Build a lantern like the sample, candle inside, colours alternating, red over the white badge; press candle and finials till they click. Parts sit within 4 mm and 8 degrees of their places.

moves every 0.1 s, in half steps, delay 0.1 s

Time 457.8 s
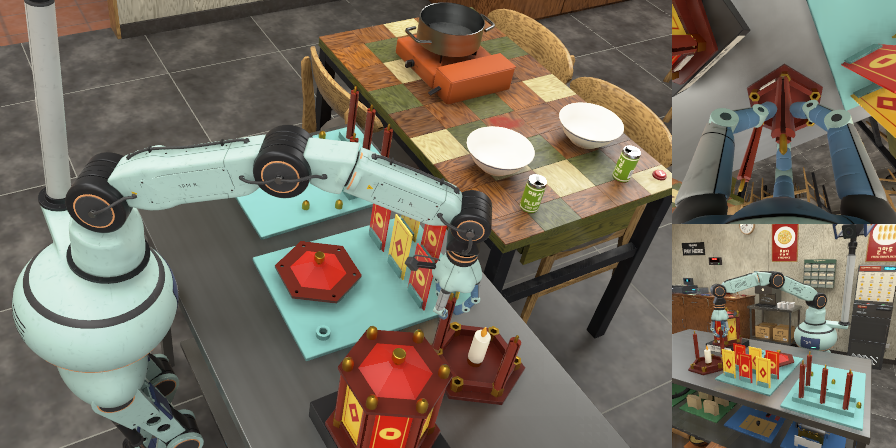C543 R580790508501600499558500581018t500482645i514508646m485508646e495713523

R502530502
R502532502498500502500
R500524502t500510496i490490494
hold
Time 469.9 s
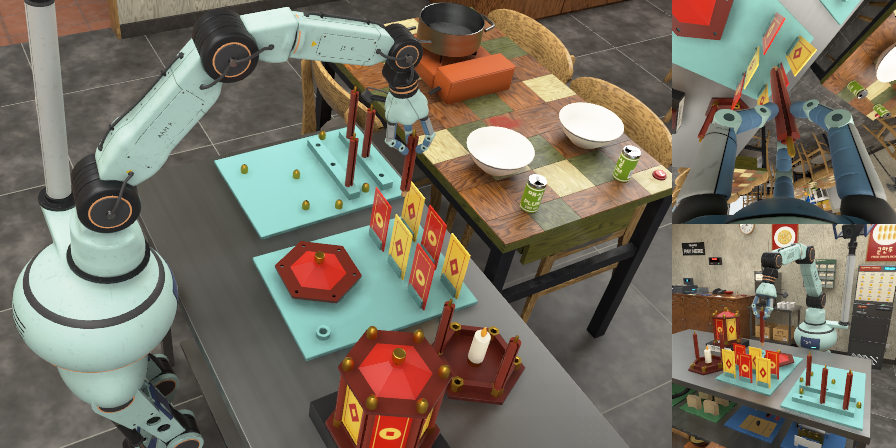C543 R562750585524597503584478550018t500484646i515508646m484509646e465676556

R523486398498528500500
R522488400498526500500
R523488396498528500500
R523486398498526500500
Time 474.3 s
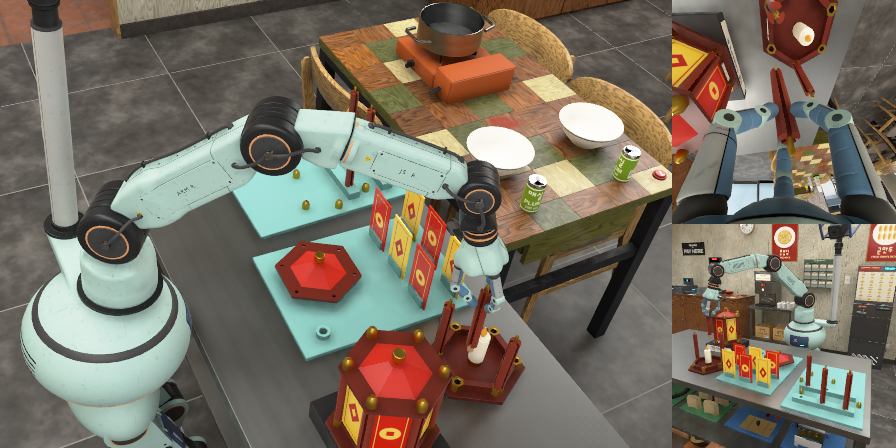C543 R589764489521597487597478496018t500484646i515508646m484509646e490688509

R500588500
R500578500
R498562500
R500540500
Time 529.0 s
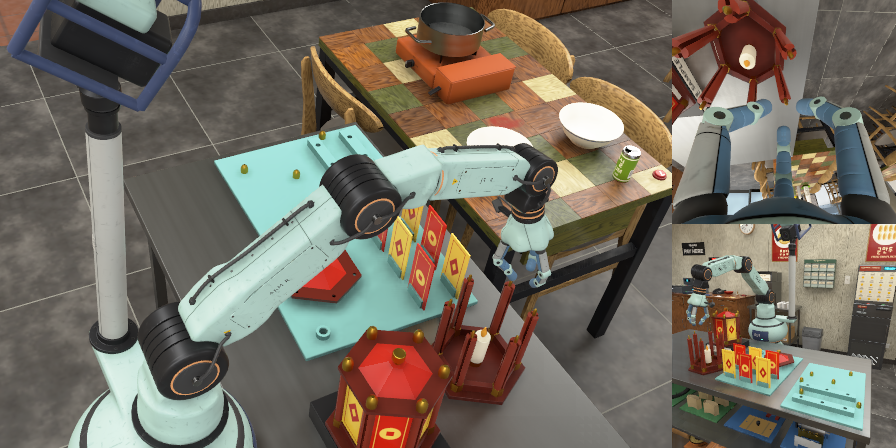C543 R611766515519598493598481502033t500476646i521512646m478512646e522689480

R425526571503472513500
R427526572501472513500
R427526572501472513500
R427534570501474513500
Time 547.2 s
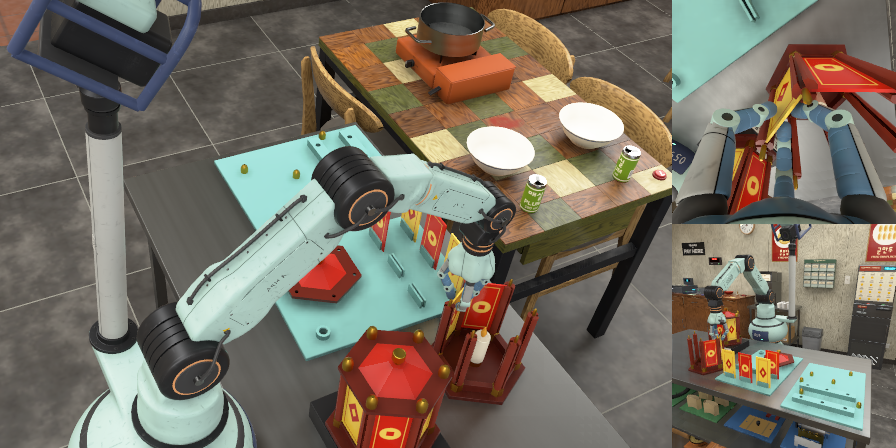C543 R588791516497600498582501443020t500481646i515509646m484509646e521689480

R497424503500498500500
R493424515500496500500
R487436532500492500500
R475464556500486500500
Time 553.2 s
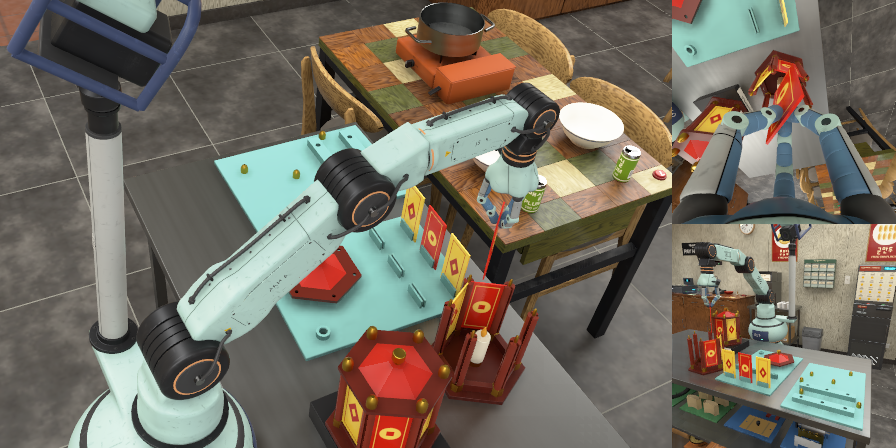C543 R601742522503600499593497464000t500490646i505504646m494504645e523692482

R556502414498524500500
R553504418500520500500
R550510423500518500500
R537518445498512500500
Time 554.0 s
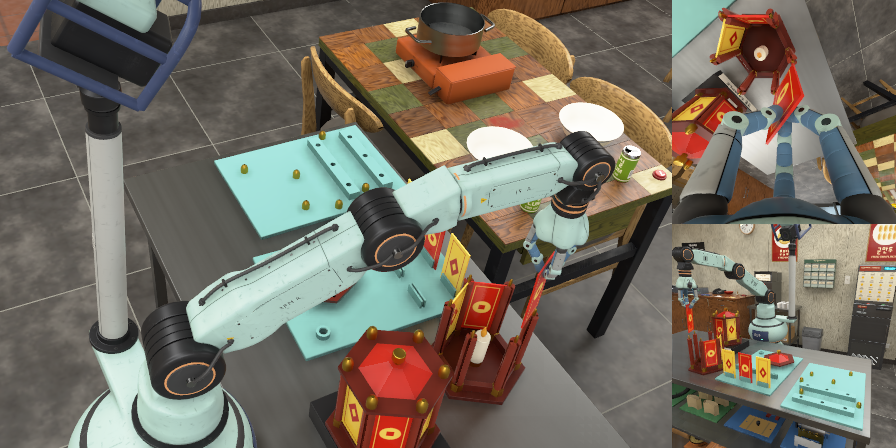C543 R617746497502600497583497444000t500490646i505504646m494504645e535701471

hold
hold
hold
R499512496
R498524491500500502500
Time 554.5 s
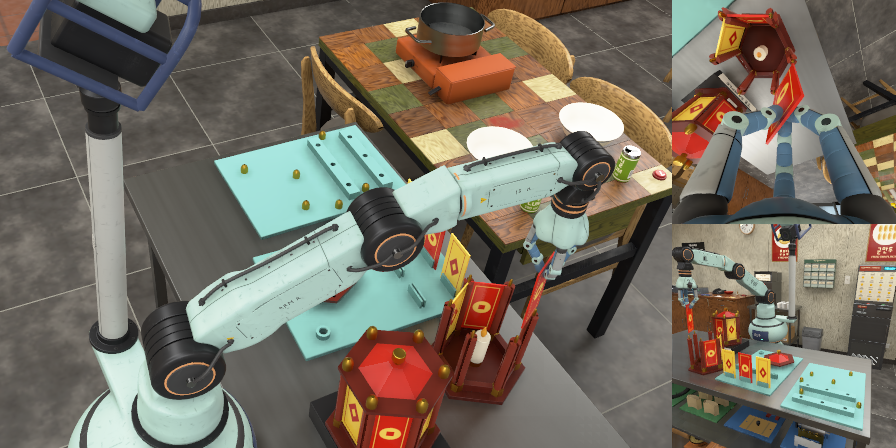C543 R617746497502600497583497444000t500490646i505504646m494504645e535701471

R497524493
R498522498
R500522500
R500524500
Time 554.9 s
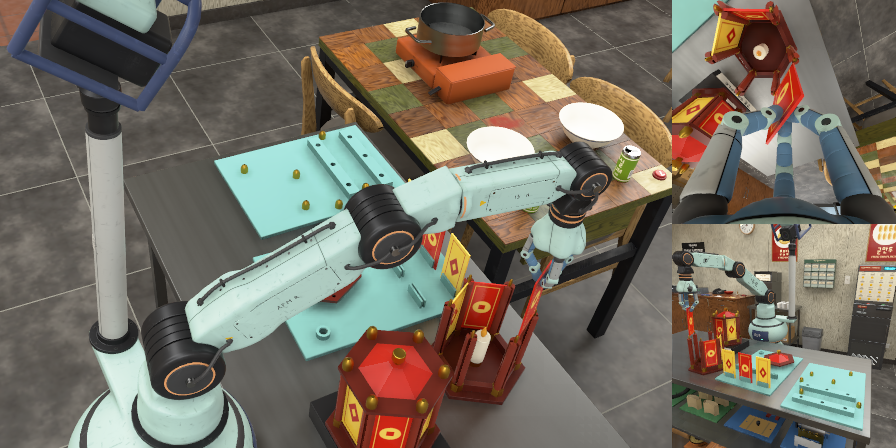C543 R616752496501600497583497444000t500490646i505504646m494504645e533699470

R502528500
R502528500
R502518500
hold
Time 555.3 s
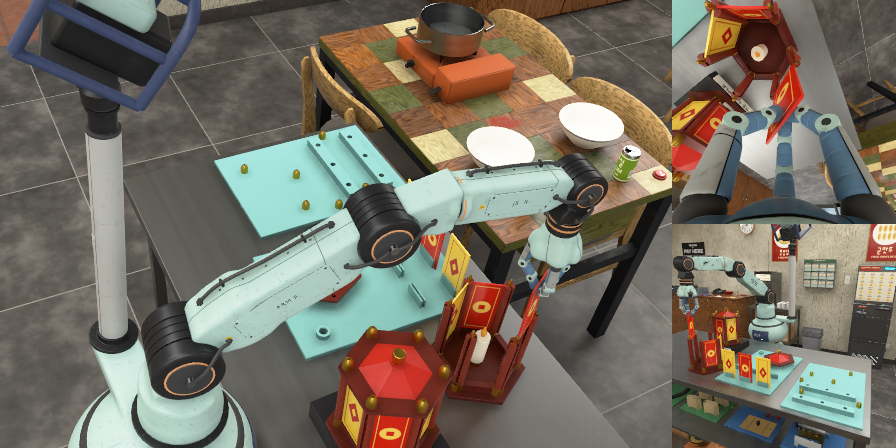C543 R617758496501600497583497444000t500490646i505504646m494504645e533699470

hold
hold
R500518498502500502500
R503540497
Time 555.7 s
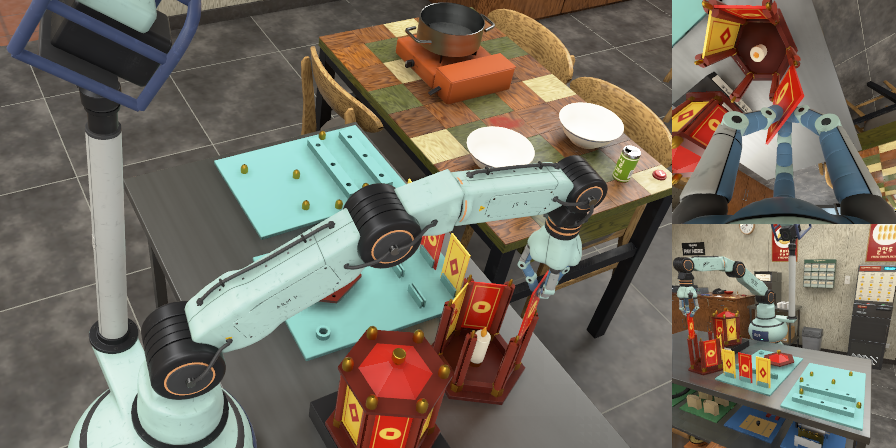C543 R617759496501600497583498444000t500490646i505504646m494504645e533699470

R507560497503500503500
R505574497503500505500
R503584497
R502586498
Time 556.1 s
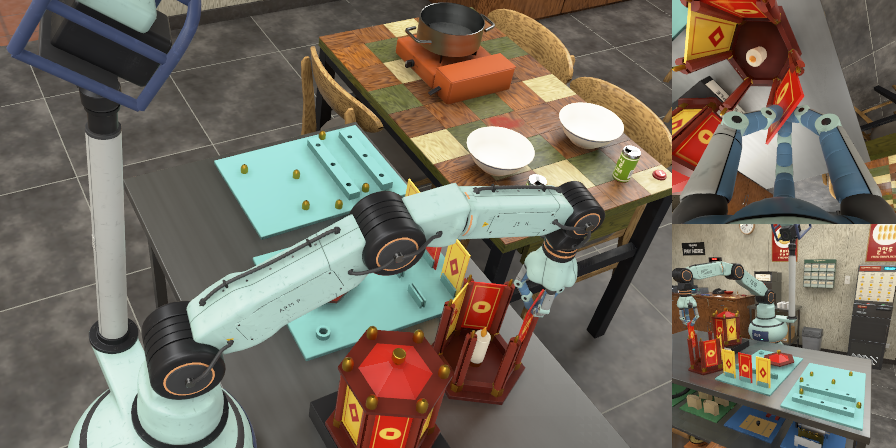C543 R618773495498600499583501444000t500490646i505504646m494504645e536702470

R500578500
R500570500
R500552500
R500536500
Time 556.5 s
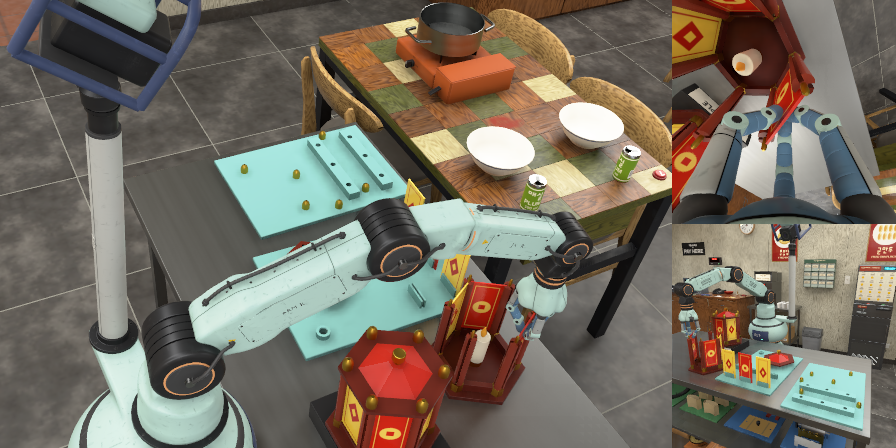C543 R618790495498600499583501444000t500490646i505504646m494504645e538706470

R500518500
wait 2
R500504500t500507497i491494495m509495495
R500502500t500499500i499500500m501500500
R500502500t500498500i502501500m498501500
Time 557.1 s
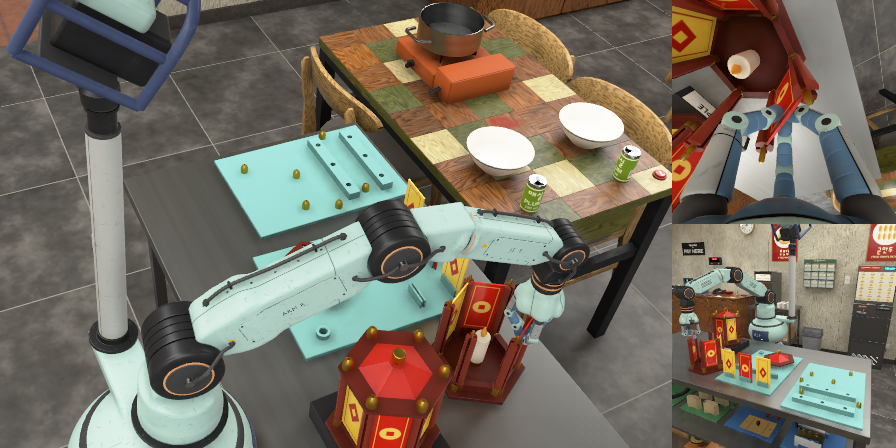C543 R618792495498600499583501444000t500490646i506504646m494505645e538707471

Rt500496500i503502500m496502500
Rt500495500i506503500m495502500
Rt500495500i506503500m495502500
Rt500498500m496502501
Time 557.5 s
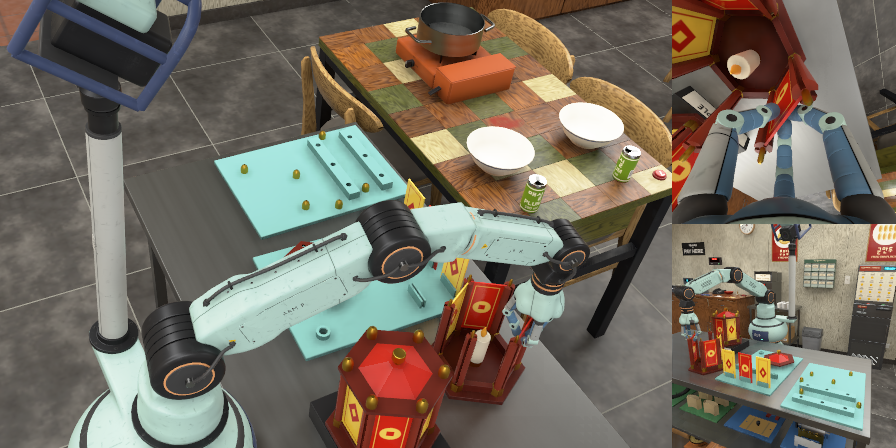C543 R618792495498600499583501444010t500485646i510507646m490507646e538707471

R500496500t500495500i507503501m493503501
R500478500t500494500i507503501m493504501
R500456500
R497430503
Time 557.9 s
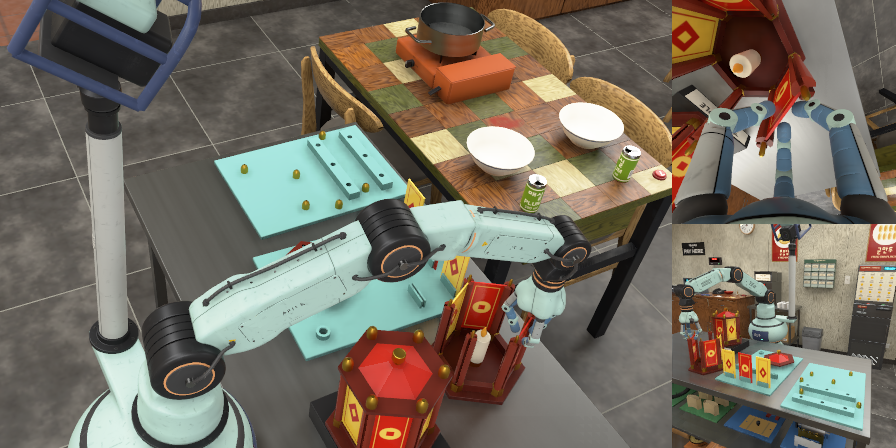C543 R618789495498600499583501444024t500479646i517510647m483510647e538707470

R496412509500498500500
R490422526500492500500m499500500
R485444550500484500500
R475476576498472498500
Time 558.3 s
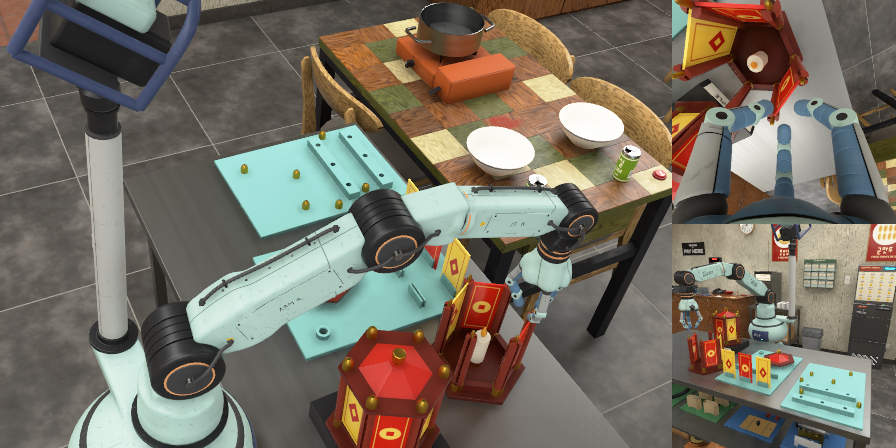C543 R616772499499600499585501447028t500477646i519511647m481511647e535702471

R467500595498460498500
R465512601498450498500
R465518605500444498500
R465522601500444498500
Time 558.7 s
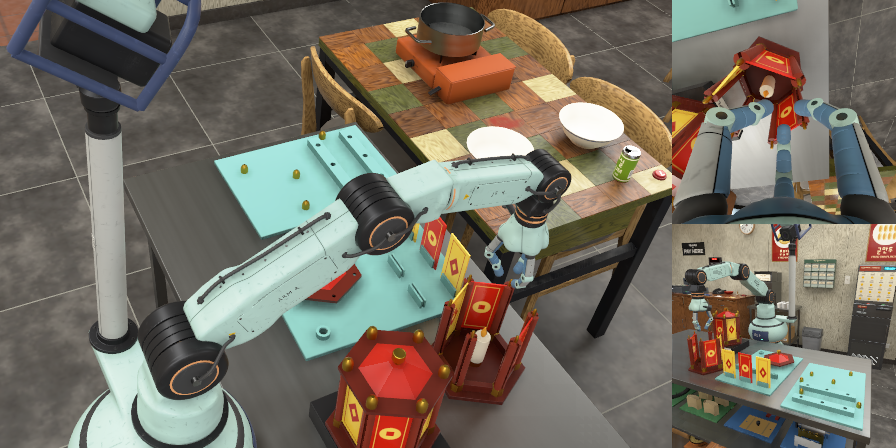C543 R609772520501600498597498478029t500477646i519511647m481511647e531702480

R465526603501442496500
R465530603503444497500
R466536599502450498500
R469542595502456498500
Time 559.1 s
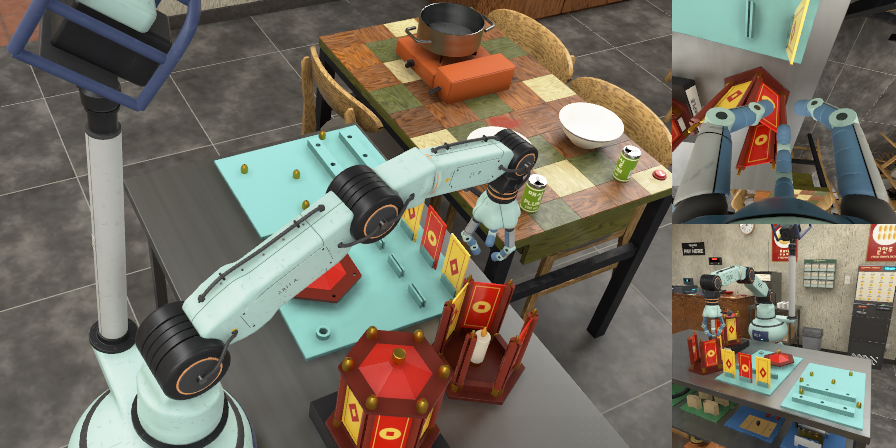C543 R601778542504600500598496521029t500477646i519511647m481511647e528707491

R473542586503466497500
R478540563502478498500
R488534536500488498500
R496520518
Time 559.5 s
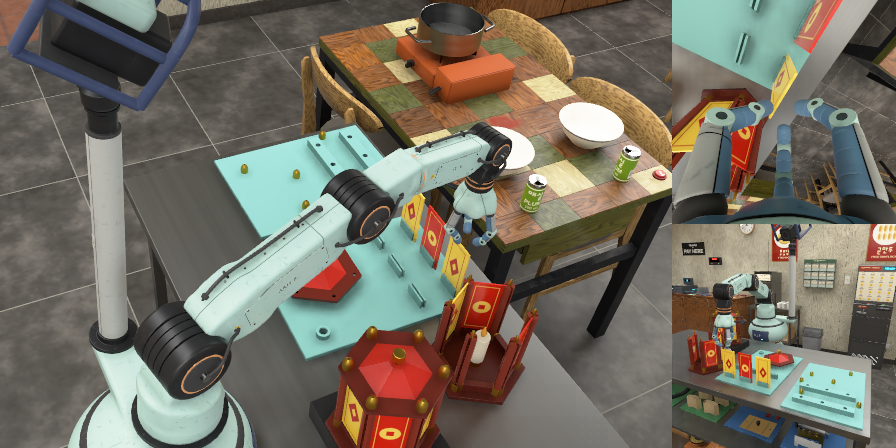C543 R596788559505600501591495542029t500477646i519511647m481511647e526718501

hold
hold
R500500498
hold
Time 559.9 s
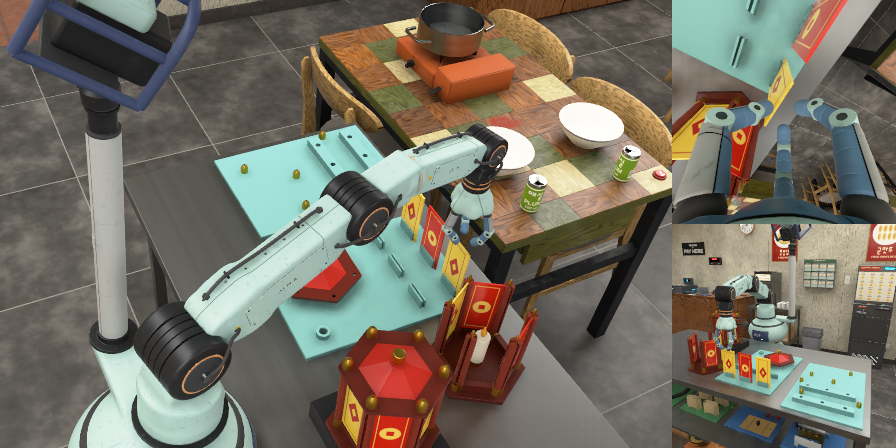C543 R595789560505600501590495543029t500477646i519511647m481511647e526720503

R500502500t500504500i495497500m505497500
R499510496500500502500
R497522493499500504500t500505501i495497500m505497500
R499530496t500505500i495497499m505497499
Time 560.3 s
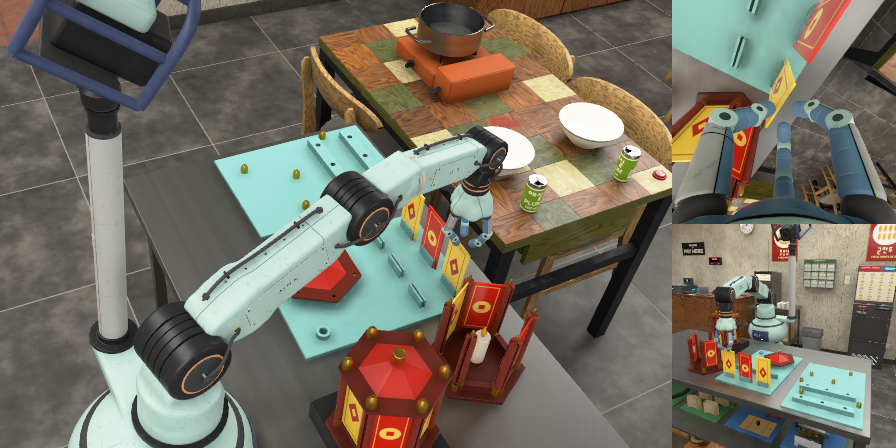C543 R595791559504600501590496543021t500481646i515509647m484509647e526720502

R500534498t500505500i495497500m505497500
R500528498t500506500i495497500m505498500
R500520500t500505500i496497500m504498500
R500510500t500505500i495497500m505497500
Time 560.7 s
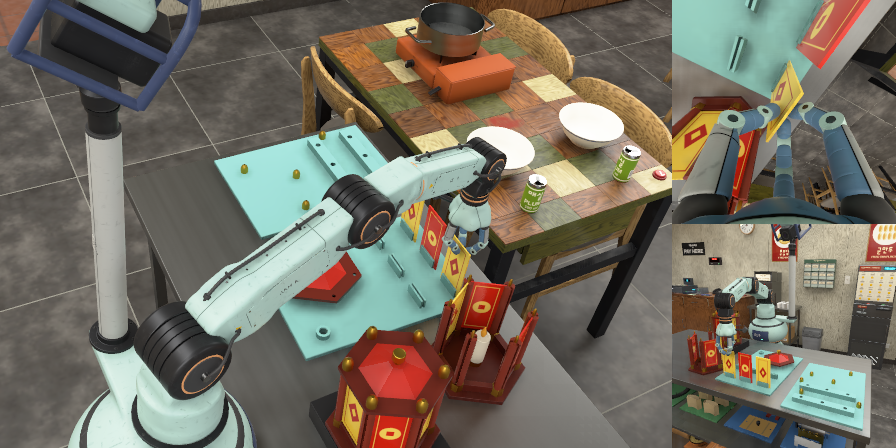C543 R595797559504600501590496543008t500487647i510506647m490506647e527722502

Rt500501500i495497500m505497500
Ri495497499
Rt500505498i495496497m504497497
Rt500511494i489493492m511493492
Rt500517491i483490487m517490487
Rt500517491i481489486m518489487
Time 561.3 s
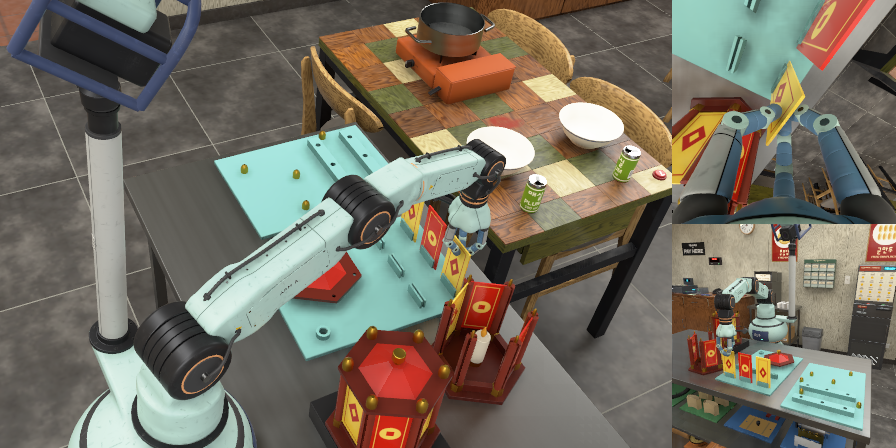C543 R595798559504600501590496543001t500489647i506504647m493504647e527722502

Rm518489487
R500496500
R500480500
R500460500
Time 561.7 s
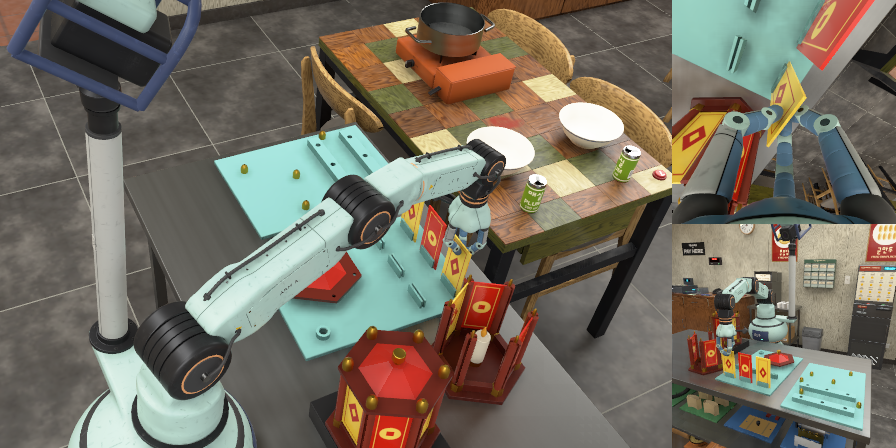C543 R595797559504600501590496543000t500491646i505504646m494504646e527722502

R501434496
R500414490
R503402476
R504404462500500500500
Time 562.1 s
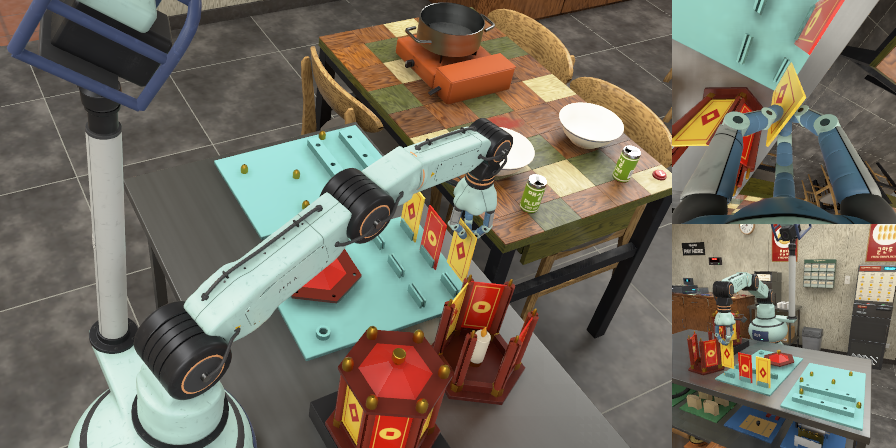C543 R595781557504600501590496543000t500491646i505504646m494504646e526717501

R508404453
R511408449500500498500
R516410448
R520410447
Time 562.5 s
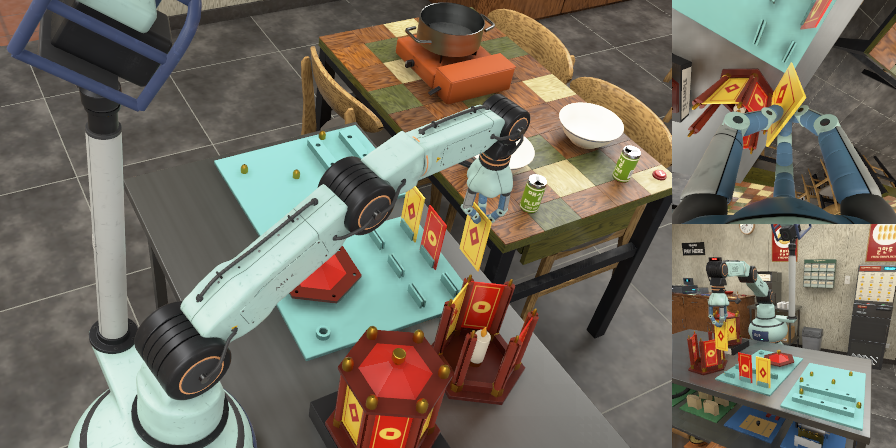C543 R598761547505600502590494543000t500491646i505504646m494504646e525706495

R525416442501500496500
R531430435503500495500
R539452425503500495500
R547482416
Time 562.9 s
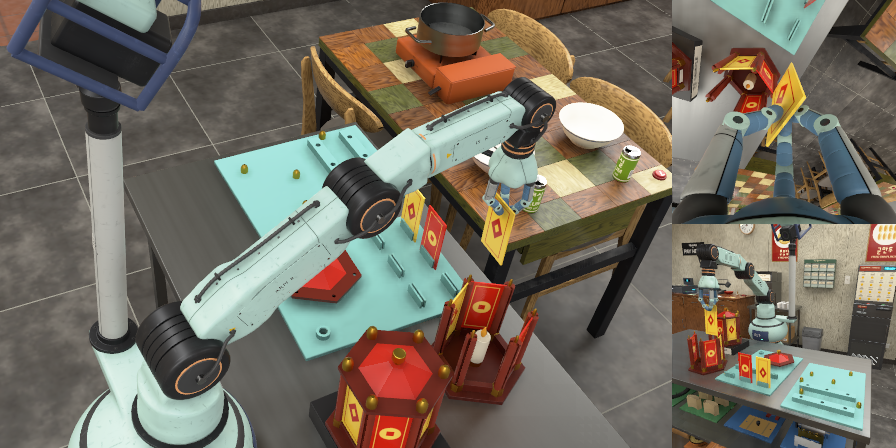C543 R604743533508600504590491543000t500491646i505504646m494504646e526701488

R550502415498500500500
R544516422
R531524441
R516524465
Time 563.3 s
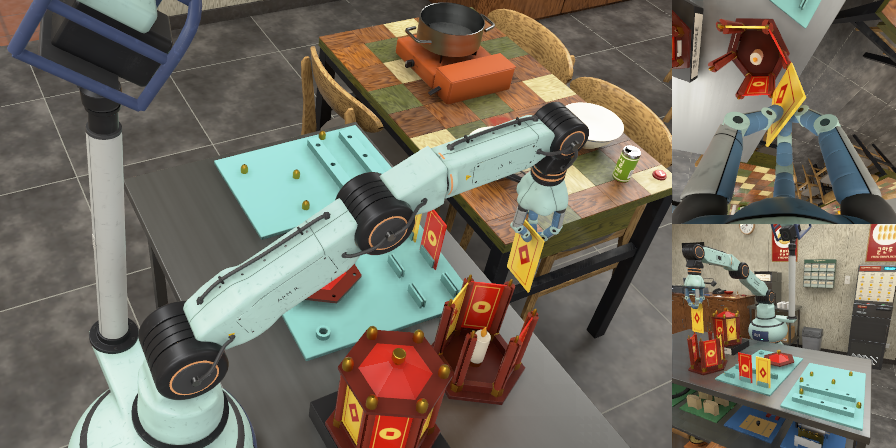C543 R614745516508600504590491543000t500491646i505504646m494504646e531700479

R508516483
hold
hold
hold
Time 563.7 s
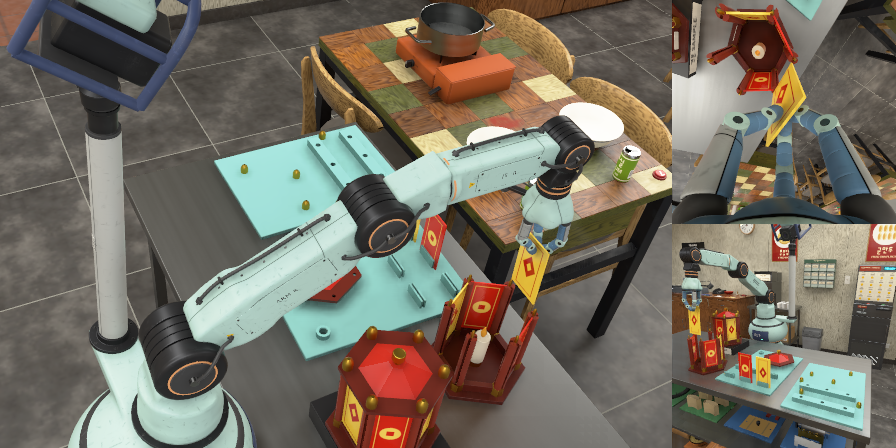C543 R616747512509600503590491543000t500491646i505504646m494504646e531699476

R505510503
R511522505
R509526504
R504522501
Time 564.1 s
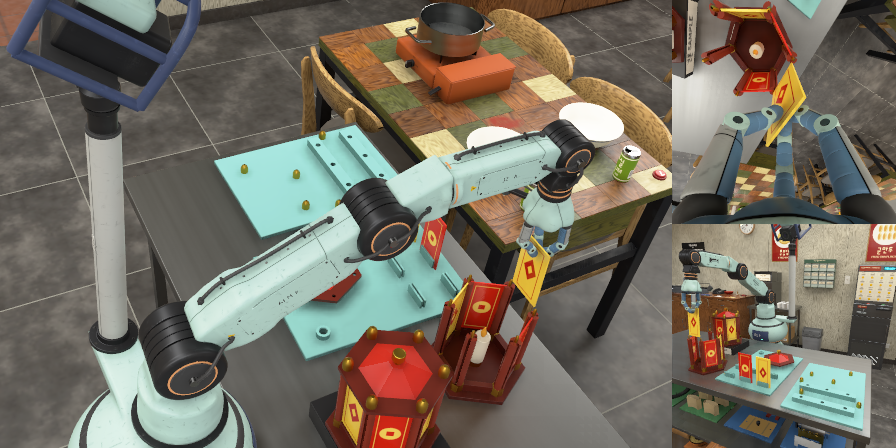C543 R617750513509600503590491543000t500491646i505504646m494504646e533702477

R500522500
R500524500
R502528502500500502500
R503528503
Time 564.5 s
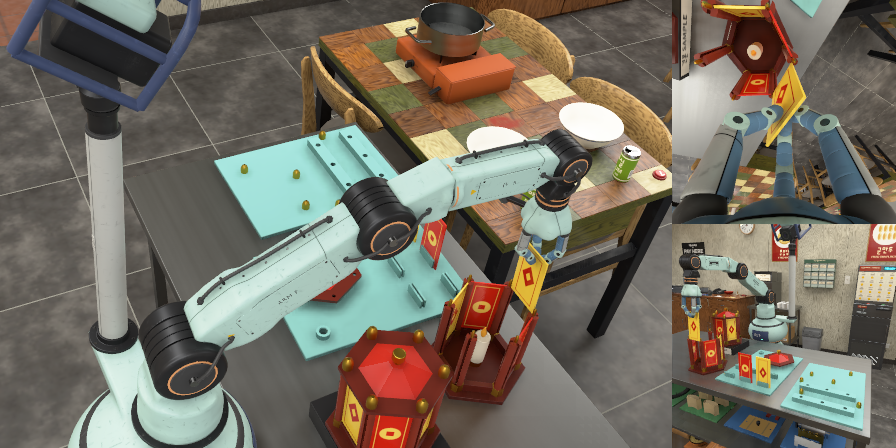C543 R617756513508600503590491543000t500491646i505504646m494504646e532701477

R504518501
hold
hold
hold
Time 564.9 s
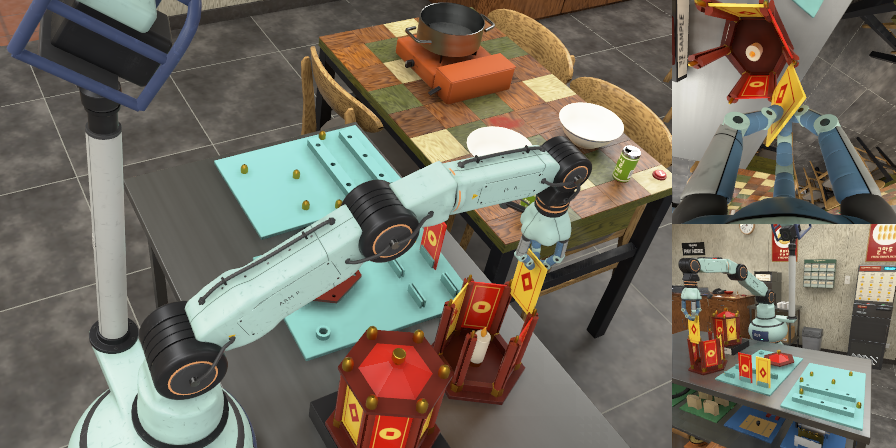C543 R618759513508600503590492543000t500491646i505504646m494504646e533703477

R503518503497500503500
R507540504496500507500
R509562504496500507500
R507574504497500505500
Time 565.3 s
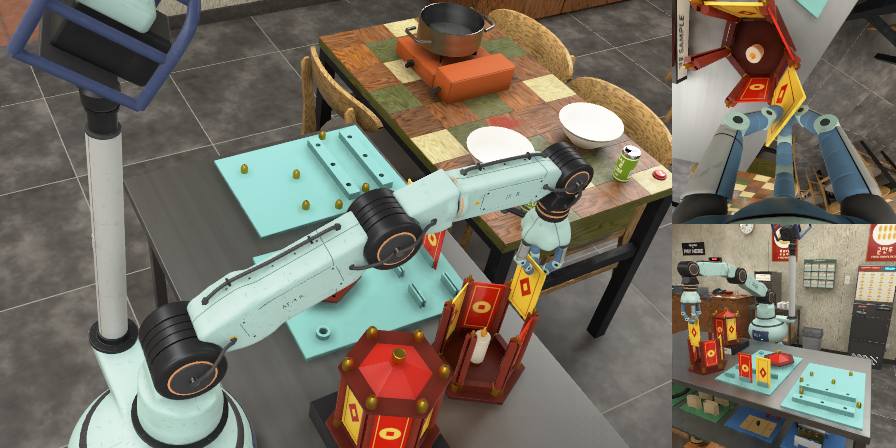C543 R619765514504600501590496543000t500491646i505504646m494504646e536708478

R503582503499500504500
R502586500
R502578500
R500568500
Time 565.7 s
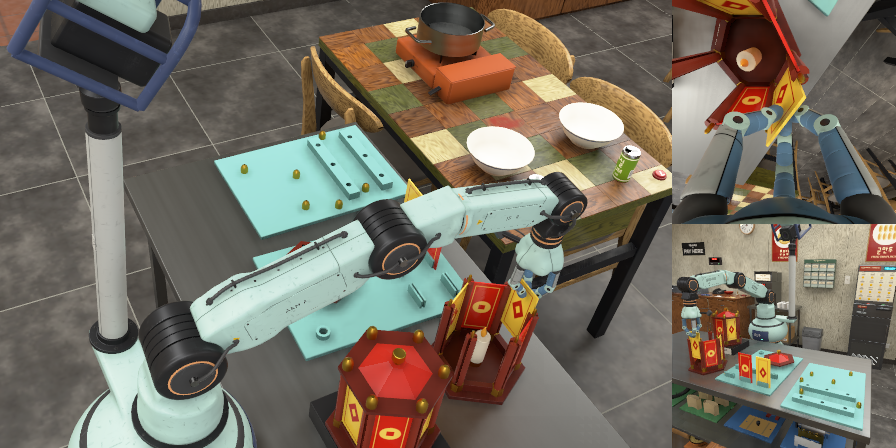C543 R620783514502600500590498543000t500491646i505504646m494504646e538715480

R500552500
R500536500
R500518500
hold
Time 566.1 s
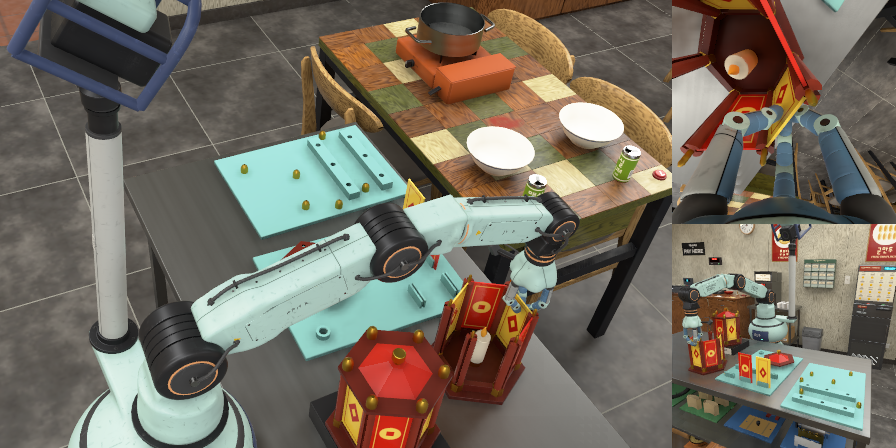C543 R620793514502600500590498543000t500491646i505504646m494504646e539717480

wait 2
R500504500t500508496i491494494m509494494
R500502500t500499500i499500500m501500500
Rt500498500i502501500m498501500
Rt500496500i503502500m497502500
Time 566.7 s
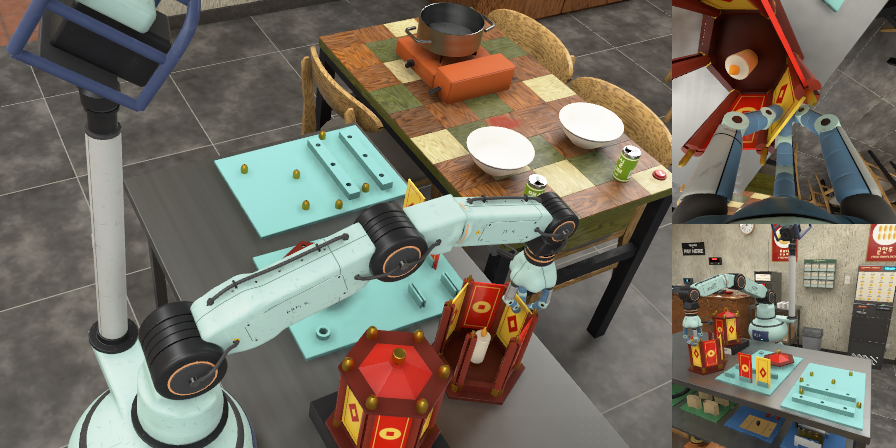C543 R620793514502600500590498543002t500489647i506505647m493505647e539717480

R500500500t500494500i507503500m494503500
Rt500493500i507503500m494502500
Rt500497500
Ri503501500
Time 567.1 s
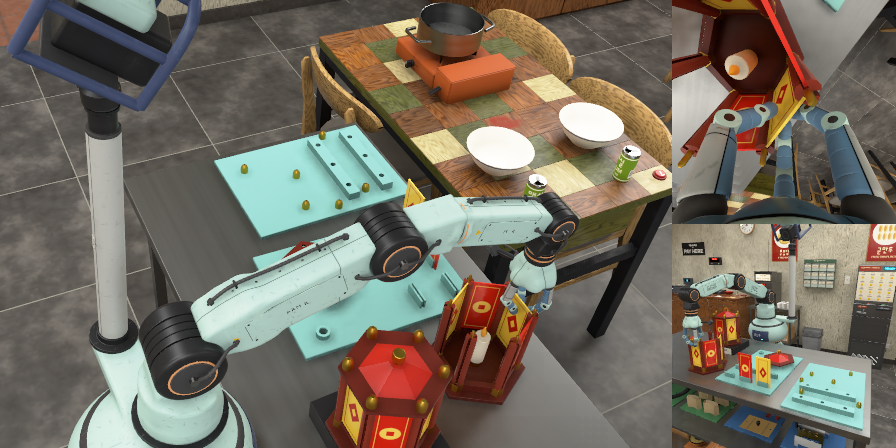C543 R620793514502600500590498543015t500482647i512508647m488508646e539717480

R500490500t500494500i508504500m492504500
R500470500i507503500
R500444502
R497420503
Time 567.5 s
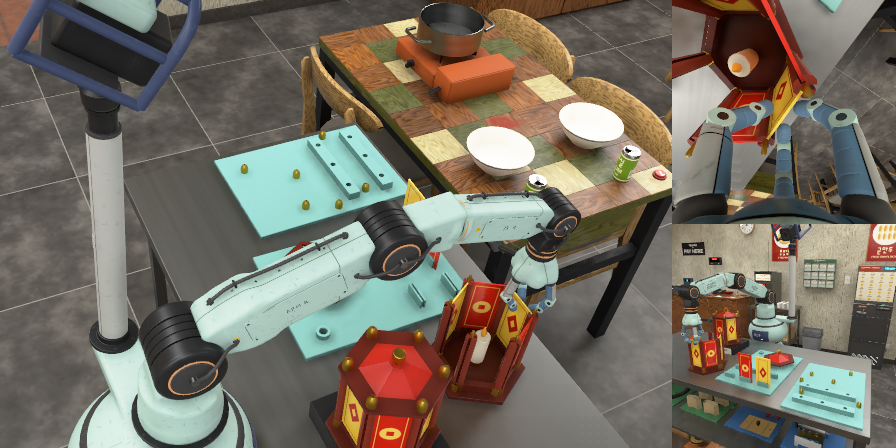C543 R620788514502600500590498543028t500477647i519511647m481511646e539716480

R493416515
R485432530
R474460552500498500500
R463490574
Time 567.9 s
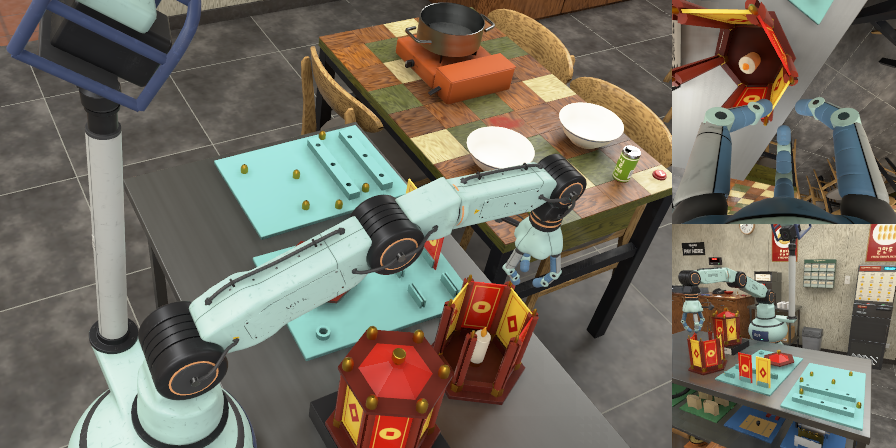C543 R617772519502600500590498543031t500476647i520512647m479512647e537714481

R456514589500496498500
R455530590500496498500
R456538587500496498500
R459548585
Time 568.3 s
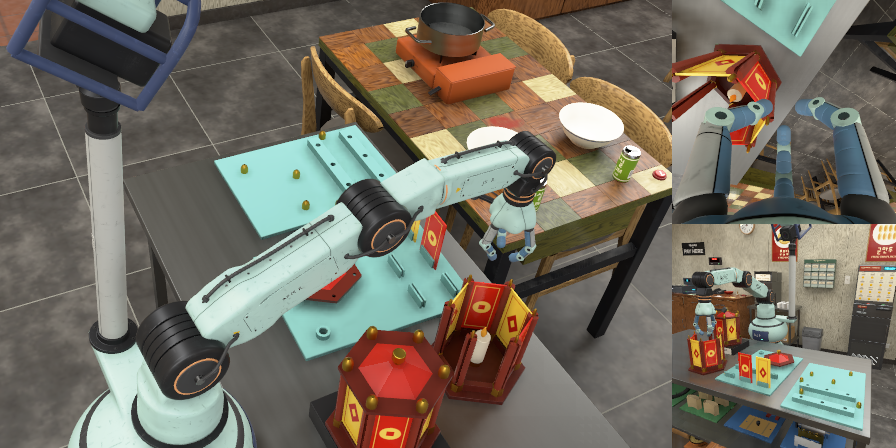C543 R608776538504600501589496546031t500476647i520512647m479512647e532713490

R466542570502498498500
R474534552
R486520528
hold
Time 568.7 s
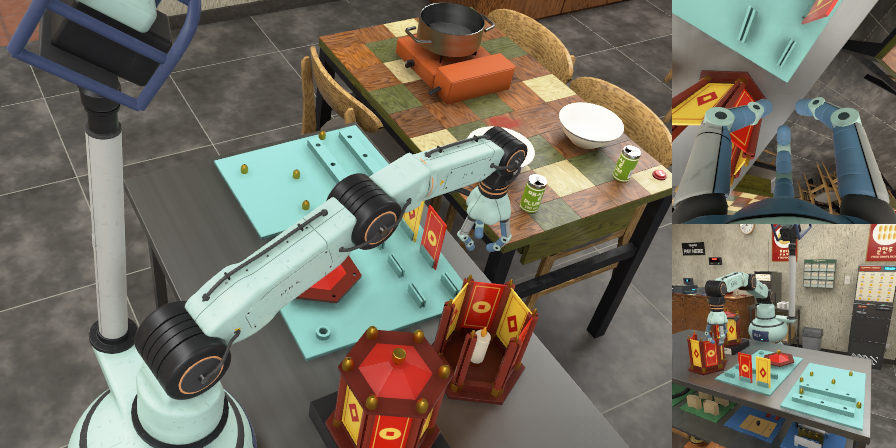C543 R601784551505600501588495547031t500476647i520512647m479512647e529717497

hold
hold
B500502500
B500506499
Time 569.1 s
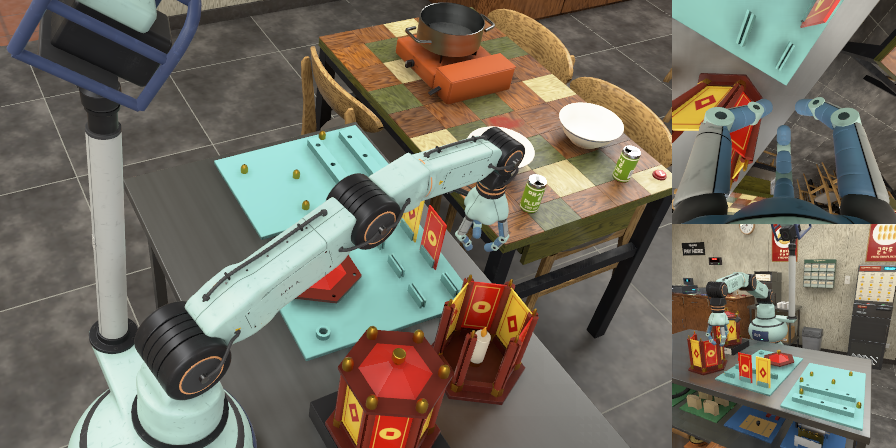C543 R601785552505600501588495547031t500476647i520512647m479512647e529717498

R500500502 B499512498
B499518497
B499523497
B499527497
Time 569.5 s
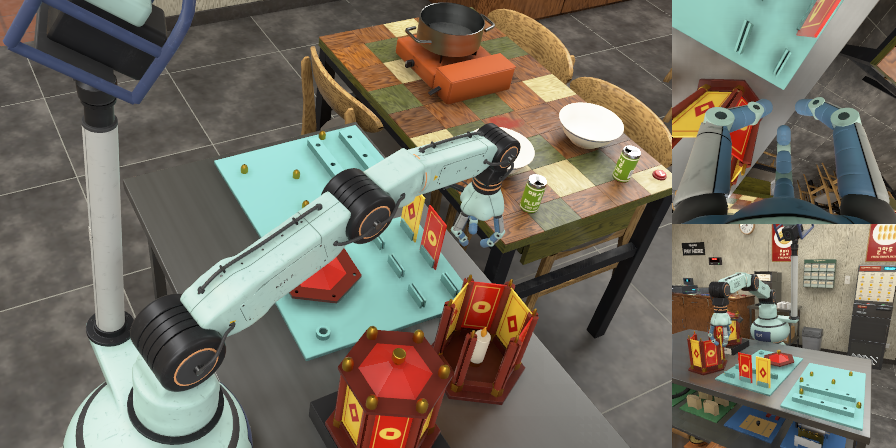C543 R598785556505600502589495546031t500476647i520512647m479512647e526717502

B499531496
B499533495
B498535495
B498534495
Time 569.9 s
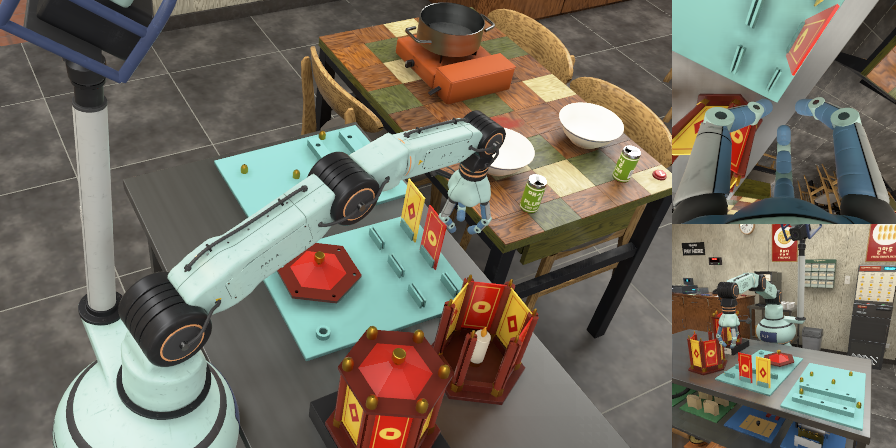C543 R592785566505600501589495545031t500476647i520512647m479512647e520717512

B499533495
B499531495
B499527496
B499522497
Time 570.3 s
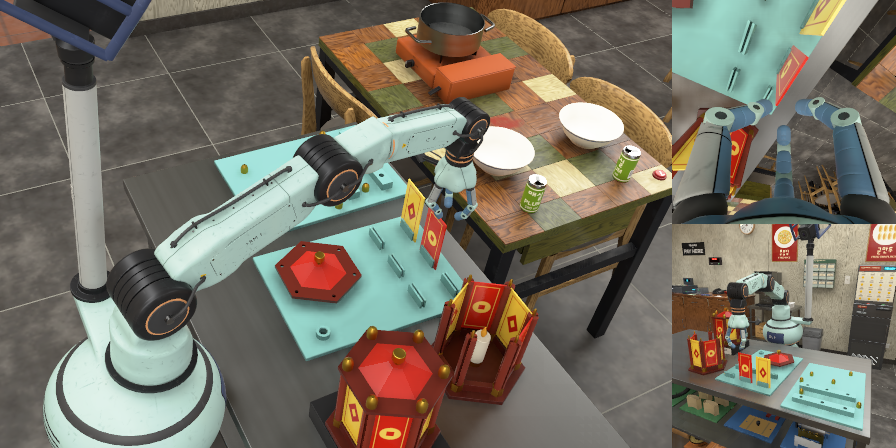C543 R587785577505600501590495544031t500476647i520512647m479512647e513717524

B499517498
B499513498
hold
hold
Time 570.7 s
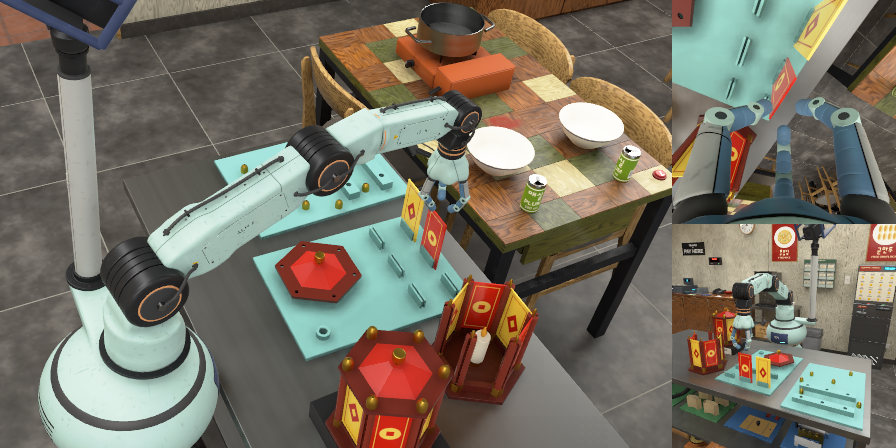C543 R584785582505600501590495543031t500476647i520512647m479512647e510717531

hold
hold
hold
R500504502t500502500i499499500m501500500
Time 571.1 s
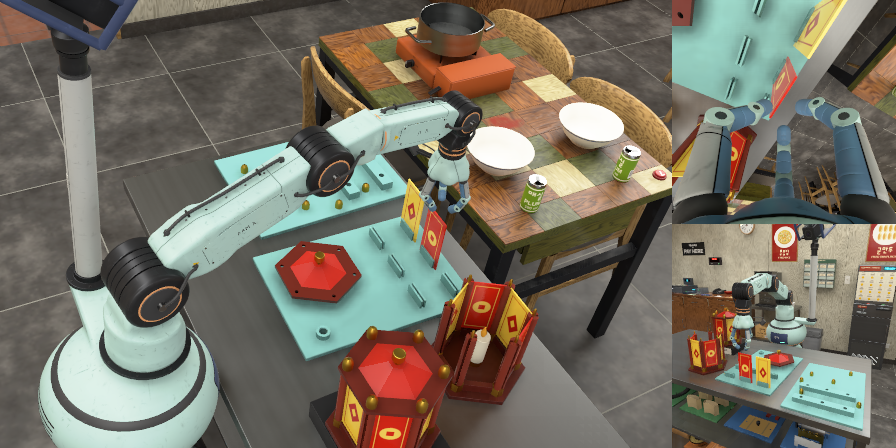C543 R584785581505600501590495543031t500476647i520512647m479512647e510717531

R502518500t500505500i495497500m504498500
R504534501t500505500
R504548503t500505500i495497500m504498500
R502552502t500505500i495497500m504497500
